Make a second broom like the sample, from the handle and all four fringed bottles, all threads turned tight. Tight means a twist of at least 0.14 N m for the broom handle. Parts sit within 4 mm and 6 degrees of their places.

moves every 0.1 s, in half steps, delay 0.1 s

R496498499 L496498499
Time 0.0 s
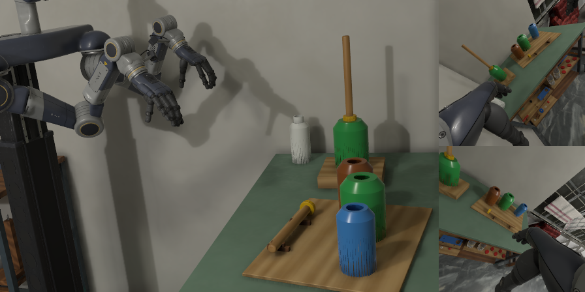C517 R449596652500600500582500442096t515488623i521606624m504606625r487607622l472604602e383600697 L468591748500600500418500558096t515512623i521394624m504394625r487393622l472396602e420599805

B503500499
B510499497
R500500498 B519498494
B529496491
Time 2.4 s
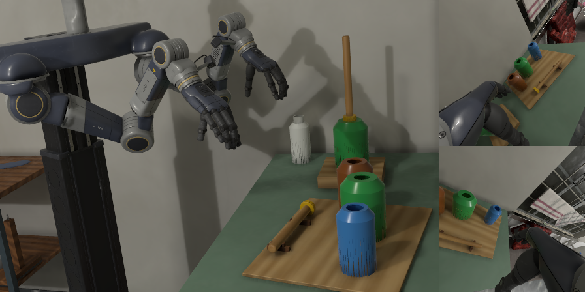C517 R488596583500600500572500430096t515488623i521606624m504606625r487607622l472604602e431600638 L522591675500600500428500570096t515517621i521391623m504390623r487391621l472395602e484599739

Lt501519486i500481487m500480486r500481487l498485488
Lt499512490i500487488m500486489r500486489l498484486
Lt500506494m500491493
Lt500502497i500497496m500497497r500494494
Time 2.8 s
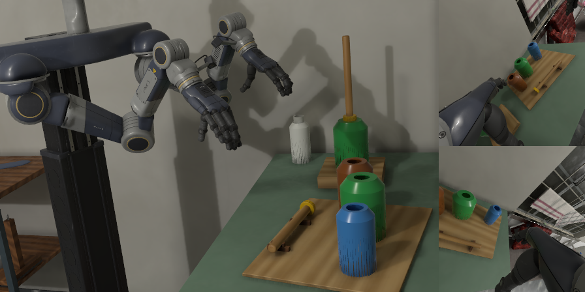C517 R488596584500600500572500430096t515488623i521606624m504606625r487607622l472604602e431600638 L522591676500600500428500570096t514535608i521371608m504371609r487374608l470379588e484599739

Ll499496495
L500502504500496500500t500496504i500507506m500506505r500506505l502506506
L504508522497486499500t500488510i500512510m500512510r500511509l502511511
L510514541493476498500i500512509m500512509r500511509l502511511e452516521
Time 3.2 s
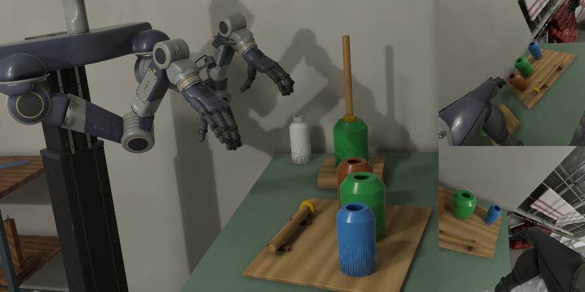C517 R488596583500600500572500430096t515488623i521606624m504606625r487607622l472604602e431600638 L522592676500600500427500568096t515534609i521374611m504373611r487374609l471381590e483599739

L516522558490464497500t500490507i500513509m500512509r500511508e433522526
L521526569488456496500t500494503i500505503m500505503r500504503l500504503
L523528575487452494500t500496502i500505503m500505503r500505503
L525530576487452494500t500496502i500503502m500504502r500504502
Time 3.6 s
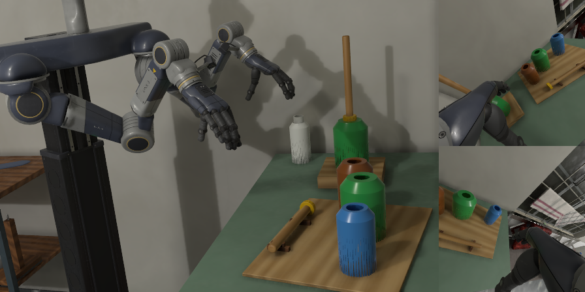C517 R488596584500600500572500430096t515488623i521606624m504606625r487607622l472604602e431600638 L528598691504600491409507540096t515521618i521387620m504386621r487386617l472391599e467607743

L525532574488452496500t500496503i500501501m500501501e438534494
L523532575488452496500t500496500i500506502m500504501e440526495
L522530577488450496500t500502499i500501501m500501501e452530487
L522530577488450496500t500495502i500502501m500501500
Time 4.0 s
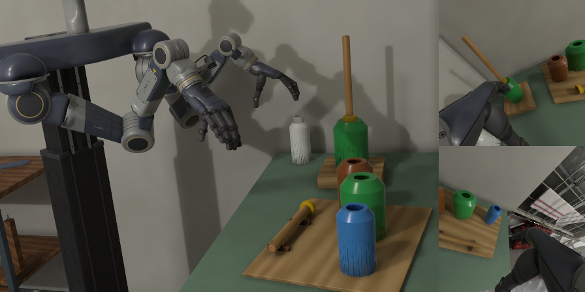C517 R488596583500600500572500430096t515488623i521606624m504606625r487607622l472604602e431600638 L534605708511598483401512503096t515517620i521392622m504390623r487389619l472391599e454615741

L523530575488452496500t500485505i500506502m500502501
L525530574490452495500t500499500i500499499m500500501
L525532574490450495500t500504499
L523532575487450494500m500499500e482510492
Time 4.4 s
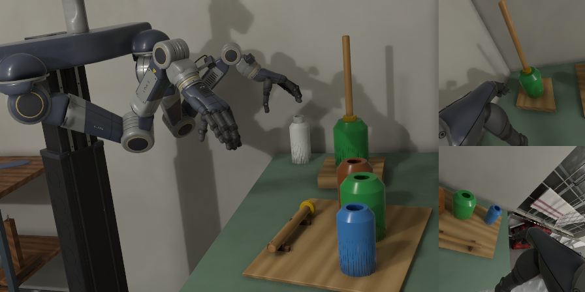C517 R488596583500600500572500430096t515488623i521606624m504606625r487607622l472604602e431600638 L541613724520596480407512466096t515513622i521391622m504390624r487389619l472391599e449620737

L523530575487452494500e487506494
L522528577488452496500
L524530572488450496500
L524532572488450496500
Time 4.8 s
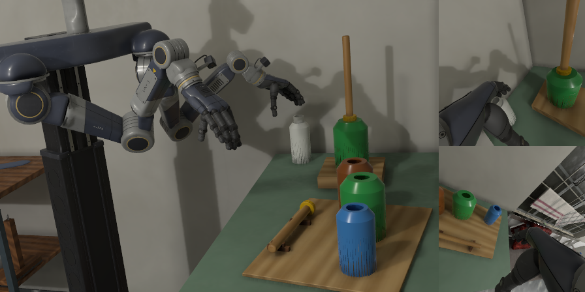C517 R488596584500600500572500430096t515488623i521606624m504606625r487607622l472604602e431600638 L546619739529593479423510437096t515516621i521390622m504390623r487389619l472391599e448621736

L524532572488452496500
L524530572490452495500e514490509
L523526569490454495500e518486512
L520522561490460495500
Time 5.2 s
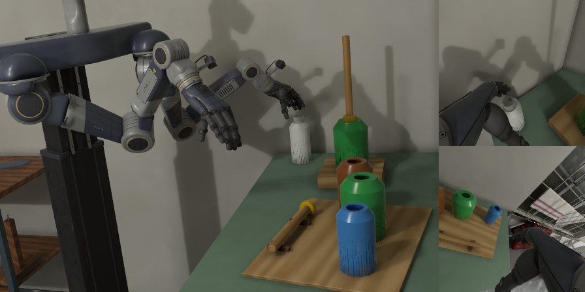C517 R488596584500600500572500430096t515488623i521606624m504606625r487607622l472604602e431600638 L553626757539590484455504411096t515516621i521390622m504390623r487389619l472391599e452620736

L513518544492468497500
L507512529495478498500
L503504514
hold
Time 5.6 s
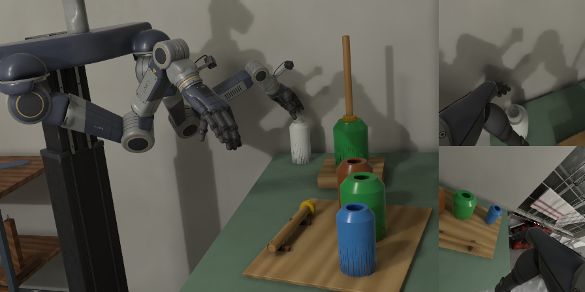C517 R488596584500600500572500430096t515488623i521606624m504606625r487607622l472604602e431600638 L556630764543589486471500404096t515516621i521390622m504390623r487389619l472391599e455620736

hold
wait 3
L495496498
hold
hold
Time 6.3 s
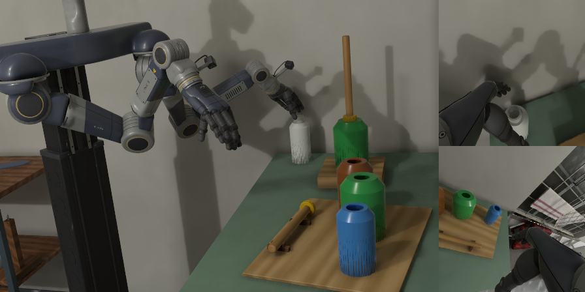C517 R488596584500600500572500430096t515488623i521606624m504606625r487607622l472604602e431600638 L556629764543589487471500404096t515516621i521390622m504390623r487389619l472391599e455619736

L497520499t500499501i500501501m500502501l500503502
L498542501t500494503i500504503m500505502r500504502l500506504
L496554501i500505503m500505502
L496554500t500494502i500506502m500505501r500504502
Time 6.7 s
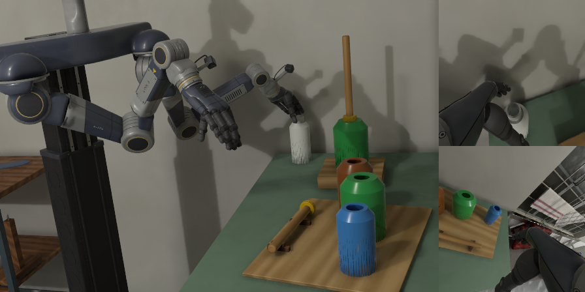C517 R488596583500600500572500430096t515488623i521606624m504606625r487607622l472604602e431600638 L556634764543589487471500404096t515515622i521391623m504392624r487390620l472394601e454621735

L497548499i500505502m500505500r500503501l500502501
L497538499i500505501m500505500r500506500l500503502
L496520501t500494501i500502500m500505500r500505500
Li500503499m500505500r500505500l500499500
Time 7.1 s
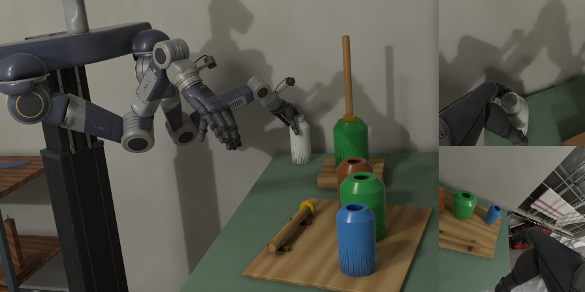C517 R488596583500600500572500430096t515488623i521606624m504606625r487607622l472604602e431600638 L556645764543589487471500404094t515509624i521400626m504399625r488398622l472399604e451625731

Li500504500m500505500r500505500l500502501
L497498499t500497500i500504500m500505500r500505500l500503502
Li500505500m500505500r500505500l500505502
Lt500498500m500505500r500505500l500504502
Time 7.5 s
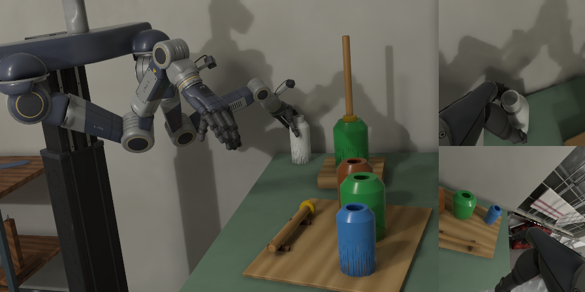C517 R488596584500600500572500430096t515488623i521606624m504606625r487607622l472604602e431600638 L556646764543589487471500404082t515502625i521405626m504406625r488404621l472402606e451625731

Lt500498499i500504500m500505500r500505500l500501501
Lt500498499i500505500m500505500r500505500l501506502
Lt500497500m500505500r500505500l501504502
Lt500495500i500504500m500505500r500505500l500506501
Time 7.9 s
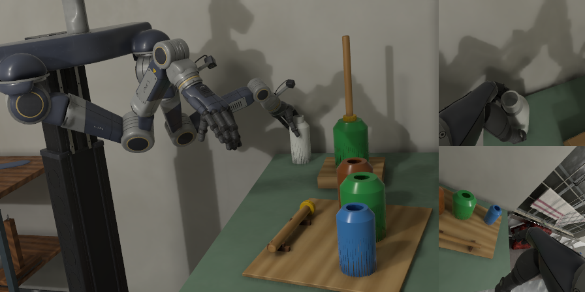C517 R488596583500600500572500430096t515488623i521606624m504606625r487607622l472604602e431600638 L556646764543589487471500404074t515500624i521410625m504411625r488409621l472407608e451625731

Lt500494500i500505500m500505500r500505500l499503500
Lt500501500m499500500r500505500l500505500
Lt500497500i500501500m500501500r500505500l500504500
Lt500488500i500503500m500502499
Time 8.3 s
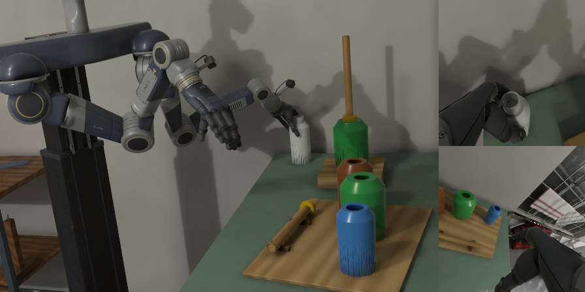C517 R488596583500600500572500430096t515488623i521606624m504606625r487607622l472604602e431600638 L556646764543589487471500404068t515498624i521415625m504415625r488416621l472414609e451625731

Lt501479500i500507500m500505499
Lt501478499i500510499m500506499
Lt501479499i500512499m500509499r500501500l500501500
Li500513499
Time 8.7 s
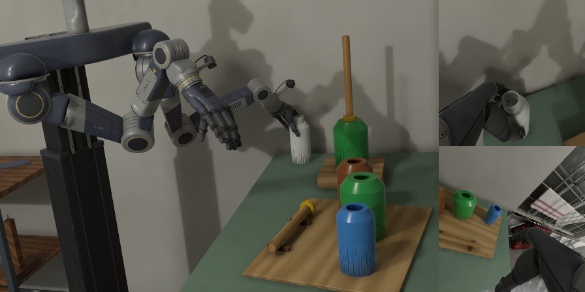C517 R488596583500600500572500430096t515488623i521606624m504606625r487607622l472604602e431600638 L556646764543589487471500404065t515494625i521414625m504414625r488419621l473417609e451625731

Lr500501500
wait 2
Rm500499500
Ri498500500m500488501r500494501l500499500
Ri496500500m500457488r500467498l502482507
Ri495500500m502442464r502439474l505451500
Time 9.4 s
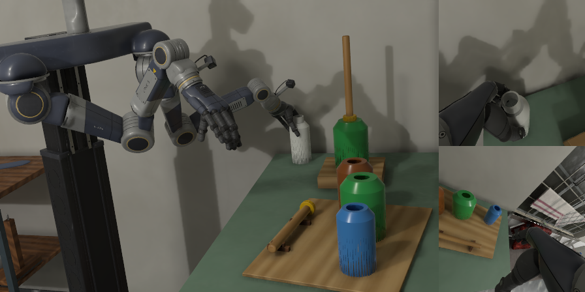C517 R488596583500600500572500430096t515488623i521606624m504603626r487605622l472604602e431600638 L556646764543589487471500404065t515494625i521414625m504414625r488420622l473418609e451625731

Rm502458455r502446453l507438474
Ri498500500m502482467r504471452l505458454
Rm501496486r502494474l503487462
Rm500498493r500499492l501500483
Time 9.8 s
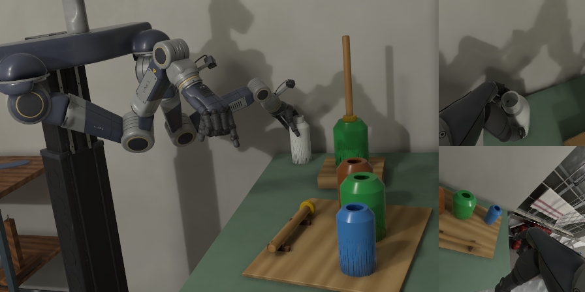C517 R488596584500600500572500430072t515488623i516604624m506545582r490541578l478538579e431600638 L556646764543589487471500404065t515494625i521414625m504414625r488420622l473418609e451625731

Rr500500495l501500494
Rm500500497l500500496e502506489
Rr500500498l500500498e503520469
Rr500501499l500500499e503530452
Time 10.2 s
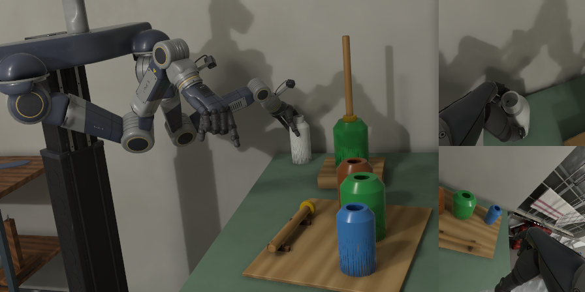C517 R488596584500600500572500430072t515488623i515606624m506544575r490540567l479539560e431602635 L556646764543589487471500404065t515494625i521414625m504414625r488420622l473418609e451625731

Re502530444
Re502526444
Re502522444
Re500518444
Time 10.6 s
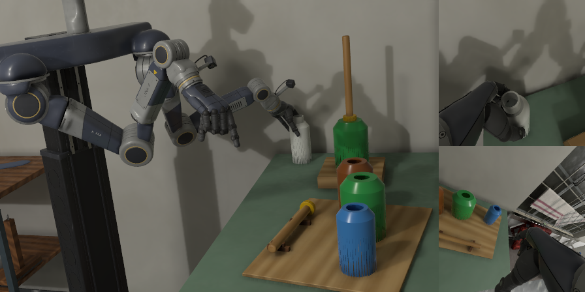C517 R488596583499600500572500430072t515488623i515606624m506544575r490540566l479539560e431608623 L556646764543589487471500404065t515494625i521414625m504414625r488420621l473418609e452625731

Re499512453
hold
hold
hold
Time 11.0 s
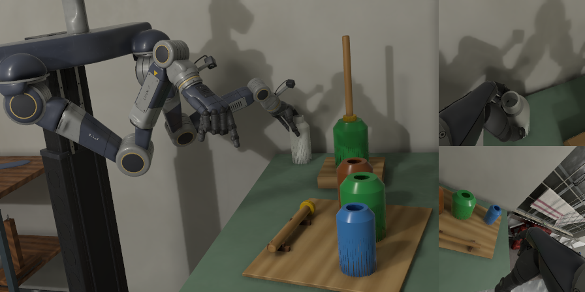C517 R488596583499600500572500430072t515488623i515606624m506544575r490540566l479539560e431610617 L556646764543589487471500404065t515494625i521414625m504414625r488420621l473418609e451625731

R494512496509496494500t500507502i500493502 L495472493500502500500
R491528488518490491500t500512501i500489501 L490448480500508500500
R491542482525484488500t500511501i500488501 L476452445500522500500e484506493
R489550478530482484500t500511500i500488500 L464474409500536500500
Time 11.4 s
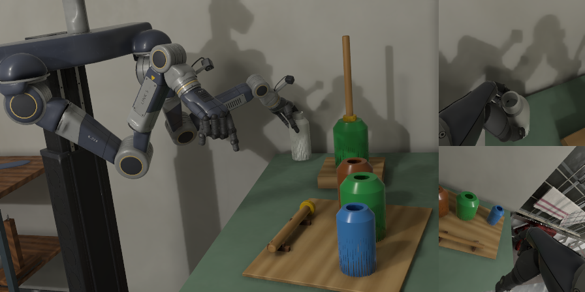C517 R488601583504600509575503434058t515497625i515596626m506544575r490540566l479539560e428613616 L555639760542589485466500406065t515494625i521414625m504414625r488420622l473418609e450625731

R487558477536480482500t500510500i500488500 L459492389500544500500
R487560477538480481500t500511500i500488500 L457500384500548500500
R489560477538480481500t500511500i500495500 L458502381500550500500
R491562478536480482500t500503500i500495500 L458502381498550501500e468526452
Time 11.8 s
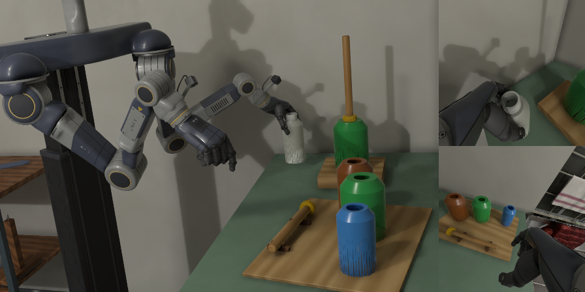C517 R486613579513592536585508448038t515510625i515581625m506544575r490540566l479539560e422620613 L546637736535589472437501422065t515494625i521414625m504415625r488420622l473418609e440631722

R491562478536480482500t500503500 L457502379498550501500
R489562477537480479500t500502500 L457502379498550501500
R489564477537480479500t500503500 L457502379498550501500
R489564478536480482500i500496500m500500499 L459502379500550500500
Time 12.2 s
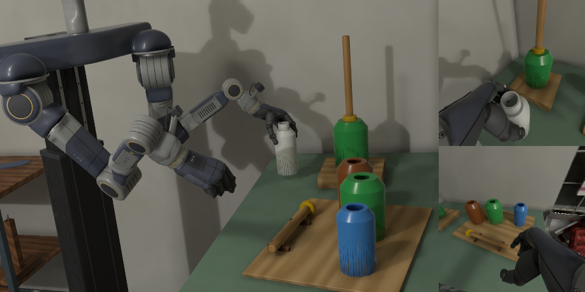C517 R485625575518579559592508462032t515514625i515578625m506544575r490540566l479539560e419623610 L537638713524589462416500446065t515494625i521414625m504415625r488420622l473418609e436635714

R493556481534480482500t500506499i500492499m500500497r500500498l500501498 L459502379500550500500e490514457
R493550483530484484500t500501500i500501500m500499500r500499500l501500500 L457504379498550501500
R493540488523488487500m500500501 L456504377499550503500
R494528491516492492500r500500501l500500501 L457502379501548502500
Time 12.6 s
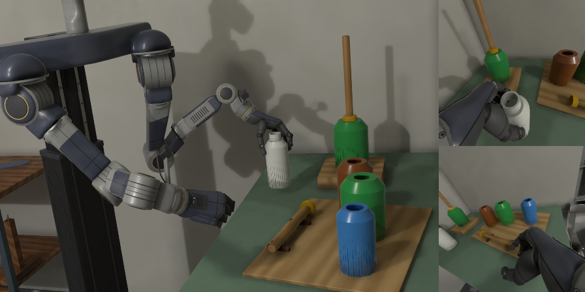C517 R483638571517557581598502479027t515517624i515575625m506543573r490540566l479539559e418624602 L527639683507589456401500485065t515494625i521414625m504415625r488420622l473418609e433638704

R497512497507496497500t500499500 L457502379498548501500
R497502499502498499500 L457502379498550501500e517502500
L458502377498550501500
L460502380498548501500
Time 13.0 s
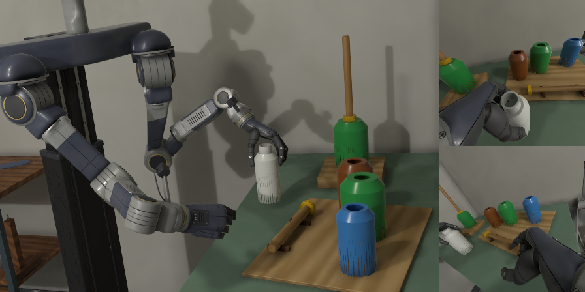C517 R483641571515551584598500482030t515516625i515578625m506544574r490540566l479539560e418623600 L517639656490589456402500522065t515494625i521414625m504415625r488420622l473418609e436638703

L465502400500540500500
L471502419500532500500
L472500427498528501500e497502377
L468500414498532501500
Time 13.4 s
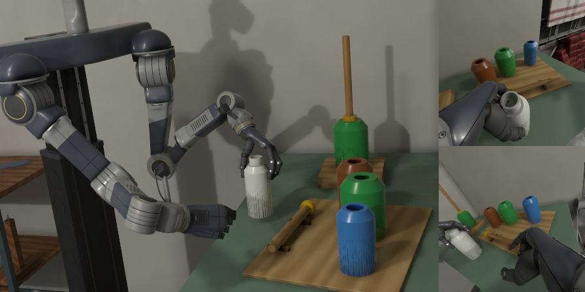C517 R483641570515552584598500482030t515516625i515578625m506544574r490540566l479539560e418623600 L510640638479589460411499546065t515494625i521414625m504415625r488420622l473418609e438641687

L464500396499540498500
L462500386499546498500
L463500390500544500500
L469500409500536500500
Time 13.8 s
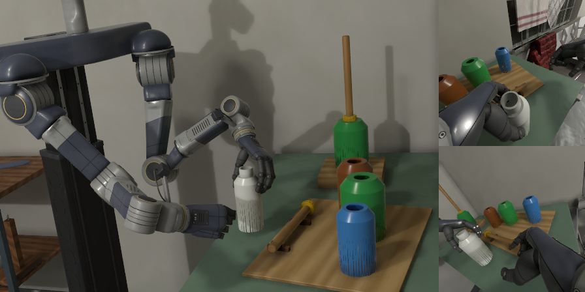C517 R483641570515552584598500482030t515516625i515578625m506544574r490540566l479539560e418623600 L502641616468589468429500570065t515494625i521414625m504415625r488420622l473418609e439638666

L474500433500526500500
R497498503 L485498461499516498500t499480499i499512500m501508500e502488471
L493498488e500494483
Le500500496
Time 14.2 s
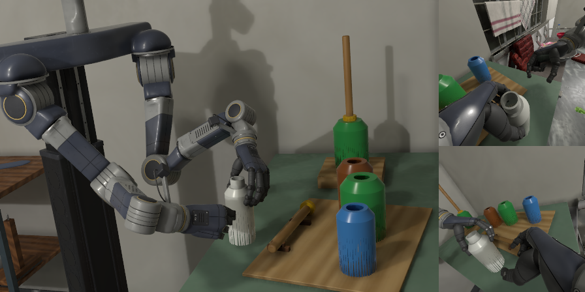C517 R483641570515552584598500482030t515516625i515578625m506544574r490540566l479539560e418623600 L497641601462589476445499584065t515495625i521414625m504414625r488420622l473418609e441635656

hold
hold
Lt502480498
hold
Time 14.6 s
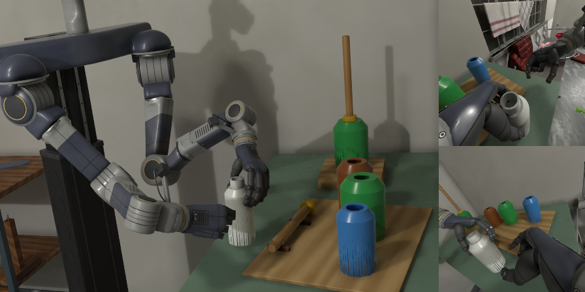C517 R483641571515552584598500482030t515516625i515578625m506544574r490540566l479539560e418623600 L496641601462589476446500584065t514494625i521414626m504414626r488420622l473418609e441635655

hold
R498498501 L499500503
hold
hold
L498502501
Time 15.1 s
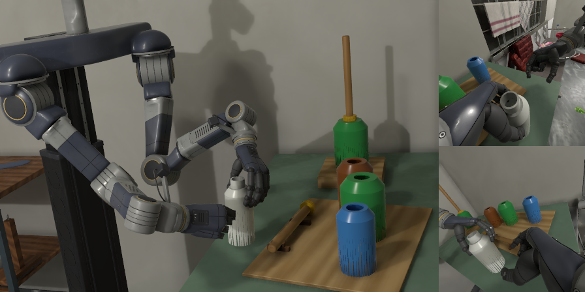C517 R483641570515552584598500482030t515516625i515578625m506544574r490540566l479539560e418623600 L497641601462589476445500584065t515494624i521414626m504414626r488420621l473418609e441635655

L500512500501500497500
L501522502500500494500
L501524502
L499518503
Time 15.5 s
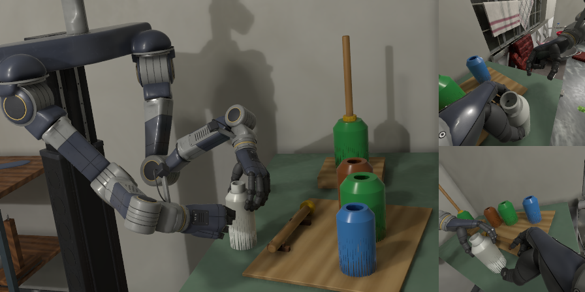C517 R483641570515552584598500482030t515516625i515578625m506544574r490540566l479539560e418623600 L497644601464590476446501584065t515494624i521414626m504414626r488420621l473418609e440636658

L498508501
L498504501
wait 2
L498500501500500500500
R498498501
L498500501
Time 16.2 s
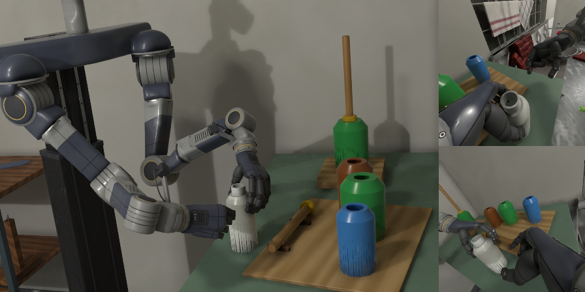C517 R483641570515552584598500482030t515516625i515578625m506544574r490540566l479539560e418623600 L497646601465590475446502584065t516495624i521414626m504414626r488420621l473418609e439637660

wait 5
L498498501
hold
hold
hold
L498502501500498500500t500484500i500510500m500507499
L498504501t500494500i500504500m500503500
L498504501502496499500t500501500i500499500m500499500r500499500l500499500
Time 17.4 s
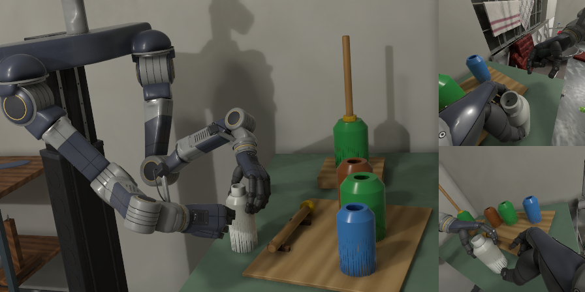C517 R483641570515552584598500482030t515516625i515578625m506544574r490540566l479539560e418623600 L497646600465590475445502583066t516495624i521414626m504415626r488420621l473418609e439637660

Lt500502500i500498500m500498500r500498500l500498500
L499502503500496500500t500503500i500497500m500496500r500496500l500497500
Lt500503500i500496500m500496500r500495500l500496500
L498498501500498500500t500509500i500489500m500489500r500485500l500486496
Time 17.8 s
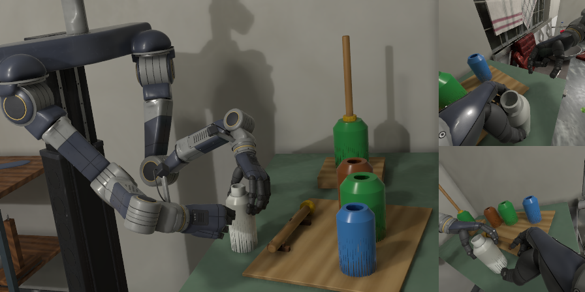C517 R483641570515552584598500482030t515516625i515578625m506544574r490540566l479539560e418623600 L497646600465590474443501582073t516499624i521411626m504411626r488416622l472415609e439637661

L498494501500498500500t500515498i500488499m500482499r500476500l500480493
L498470501t500518494i500477492m500477494r500475496l500478489
L498442501500502500500t500515494m500483494
L501424497500504500500t499510495m500490495r500490495l500492494
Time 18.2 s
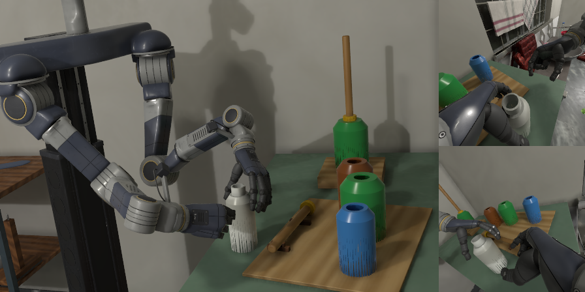C517 R483640570515552584598500482030t515516625i515578625m506544574r490540566l479539560e418623600 L497640600465590474442501582096t516518620i521388620m504387621r488389619l472390599e440635657

L510418492r500494497l500496496
L534422476500492500500m500499499
L557432460500480500500e542446421
L578446446500472500500e541444428
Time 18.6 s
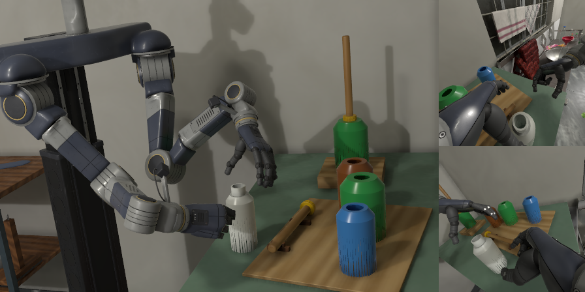C517 R483641570515552584598500482030t515516625i515578625m506544574r490540566l479539560e418623600 L504624595467590472437501578096t515522617i521384618m504383619r488383616l473389598e448626640

L589458437498468501500e540446443
L596474432498464501500e537450458
L600488431498462501500e534456465
L600502431499460498500e534460472
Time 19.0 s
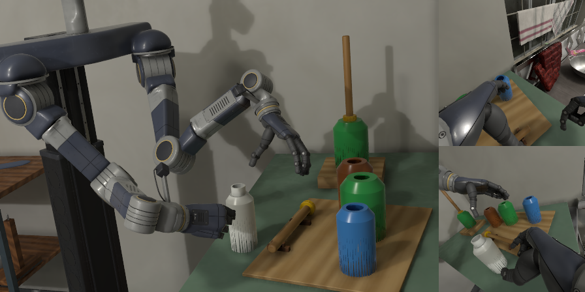C517 R483641570515552584598500482030t515516625i515578625m506544574r490540566l479539560e418623600 L523618582472590466422500562096t515522617i521384618m504383619r488383616l473389598e455617632

L600510431499460498500e534460476
L597522430497462499500
L592536432497464499500
L584548439497466499500
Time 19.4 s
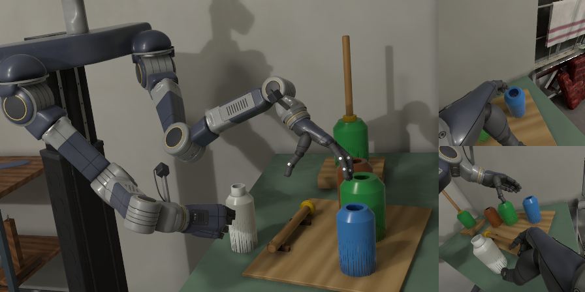C517 R483641570516552584598500482030t515516625i515578625m506544574r490540566l479539560e418623600 L548622564484590459406499535096t515522617i521384618m504383619r488383616l473389597e466605625

L573552446497470499500
L553546460497476499500
L535536474497484499500
L515520488499492498500
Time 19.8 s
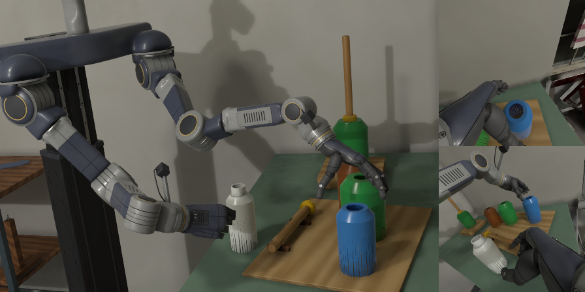C517 R483641570515552584598500482030t515516625i515578625m506544574r490540566l479539560e418623600 L561631555491589456402499519096t515522617i521384618m504383619r488383616l473389597e475599625

L501506497499496498500
L496502500
hold
L496504501t500496502i500503502m500504502r500505503l499508505
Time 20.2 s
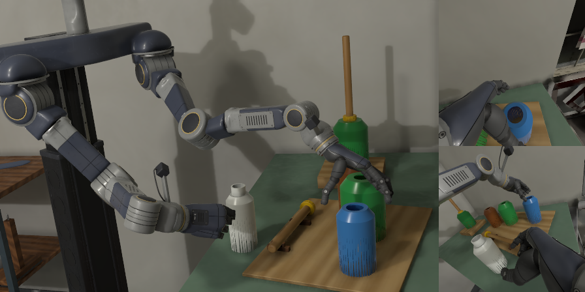C517 R483641570515552584598500482030t515516625i515578625m506544574r490540566l479539560e418623600 L561632554492589456401500517096t515522617i521384618m504383619r488383616l473389597e475599626

L496518501t500495503i500504503m500505503r500506503l499510507
L496534500i500504503r500506503
L496544500i500505503m500504503r500505503l500505503
L496546500t500496502i500506504m500504503r500504503
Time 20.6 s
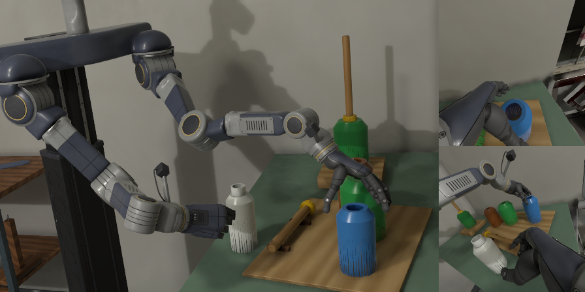C517 R483641570515552584598500482030t515516625i515578625m506544574r490540566l479539560e418623600 L561639554492589456401500517096t515518620i521389621m504389623r488390620l472400604e475601627

L496542500t500496502i500506503m500505502r500505502l500504502
L496530500t500496503i500507503m500506502r500506501l500503501
L496514501t500496502i500506502m500505501r500505500l500503501
L496504501t500495502i500505501m500504501r500505500l500502501
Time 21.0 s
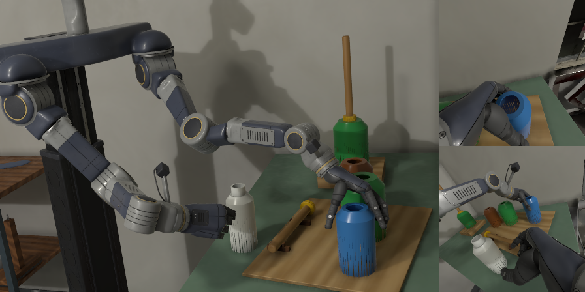C517 R483641570515552584598500482030t515516625i515578625m506544574r490540566l479539560e418623600 L561646553492589456401500517096t515514622i521396625m504395625r488396622l472404607e475603628

Lt500498501i500499500m500505500r500504500l500506502
Li500499500r500505500l500512502
Lm500504500r500505500l500509502
Li500498499m500505500r500505500l500506500
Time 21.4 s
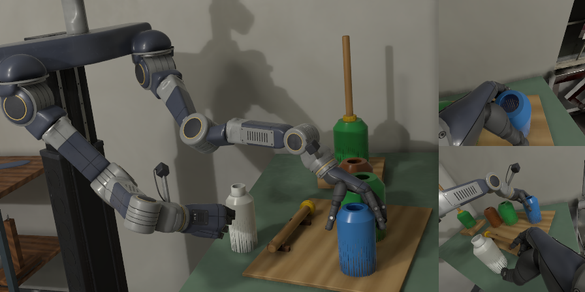C517 R483641570515552584598500482030t515516625i515578625m506544574r490540566l479539560e418623600 L561646553492589456401500517096t515513623i521395624m504400625r488402622l472414609e475603628

Lr500505500l500505500
Lm500505500r500505500
Lm500505500r500505500l500505500
Lt500499500m500505500r500505500l500505500
